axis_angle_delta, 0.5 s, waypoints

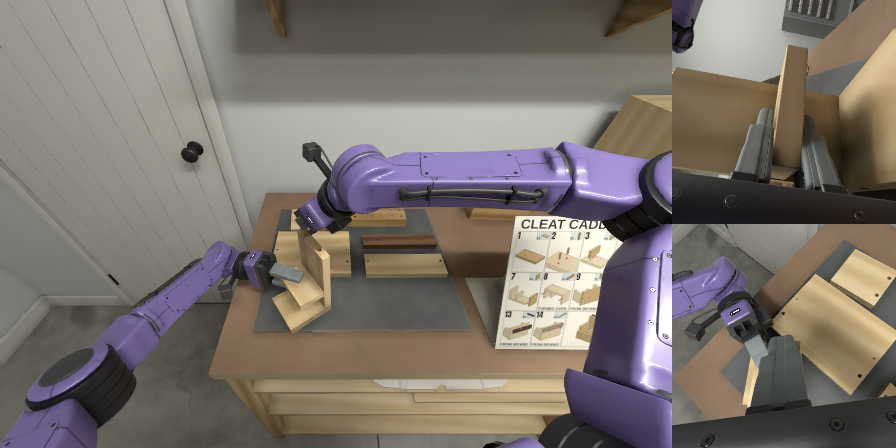R 528 -66 250, 54 37 -76, 58 -82 1, 0. L 508 -34 89, -55 -84 0, 0 0 -100, 22. Base. Head -15 43. Camera 129 -22 612, 71 -20 -68, -27 -96 0

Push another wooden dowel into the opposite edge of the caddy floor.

right position: 0.0 -0.1 -2.7; rotation: -0.47 0.88 -0.01 0.7
left position: 0.0 0.0 0.0; rotation: 0.93 0.10 -0.35 0.2; gripper: 0.0
base: 0.0 0.0 0.0
